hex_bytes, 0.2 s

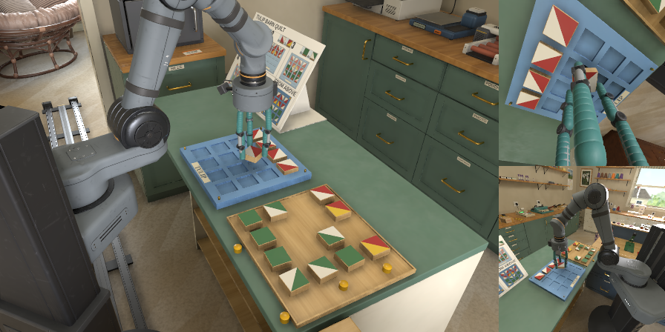R 6 597 905, 0 100 0, 19 0 -98, 54. Base. Camera 671, 0 58 81, 100 0 0

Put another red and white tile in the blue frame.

7A75AF813803800A3FA62800800800
